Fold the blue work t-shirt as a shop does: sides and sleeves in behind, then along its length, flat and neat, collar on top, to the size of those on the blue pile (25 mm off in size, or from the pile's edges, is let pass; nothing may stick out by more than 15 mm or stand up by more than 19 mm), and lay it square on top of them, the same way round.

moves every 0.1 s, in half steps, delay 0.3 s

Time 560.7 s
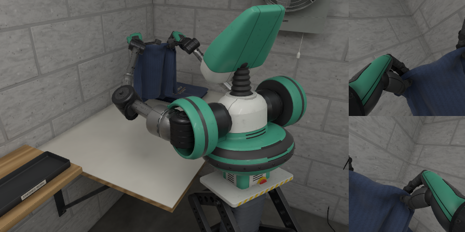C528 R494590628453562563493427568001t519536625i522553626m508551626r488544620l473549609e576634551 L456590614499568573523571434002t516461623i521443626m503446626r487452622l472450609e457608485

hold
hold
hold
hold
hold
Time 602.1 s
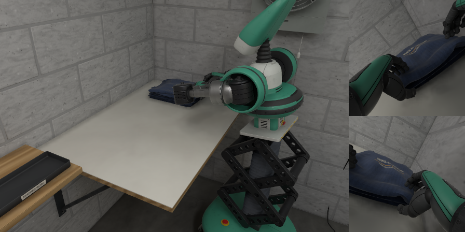C528 R561672686448585506430454555053t515513624i521580625m504581625r488581621l472582609e664673622 L539671647472590534570543444052t515487625i521420625m504419625r488419622l473417610e512629553

R502490498 L500490500
R504480496 L498478500500500498500
R506468494502500502500 L494464498498500496500
R507462492 L492454498496500496500
R507460490 L488446501498500496500e490472497
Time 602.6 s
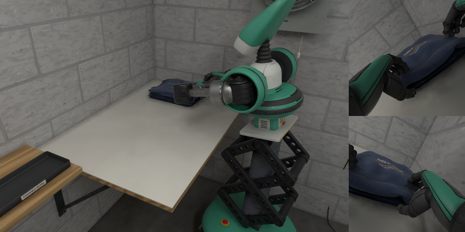C528 R561669686448585506430454555053t515513624i521580625m504581625r488581621l472582609e664673623 L539669647473590534570543444052t515487625i521420625m504419625r488419622l473417610e512628553

R507458490500500502500 L484442501498500494500
R507458492502500502500 L480444503496500494500
R506460492502500502500 L478448503496500494500
R506468492 L474452506494500492500
R506476494 L469452510493502490500
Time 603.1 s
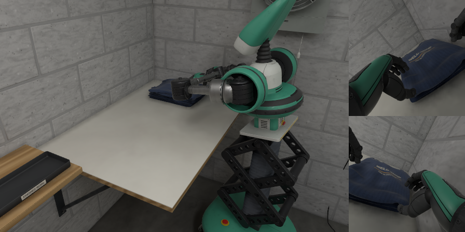C528 R563660684447584507431452555053t515513624i521580625m504581625r488581621l472582609e665672624 L536656647476592532572539442052t515487625i521420625m504419625r488419622l473417610e510623552

R502488496 L461454514493502490500e492472494
R500494498 L455456517493500490500
L449458521493500490500
L445460523493500490500
R500500500 L443464525493502490500
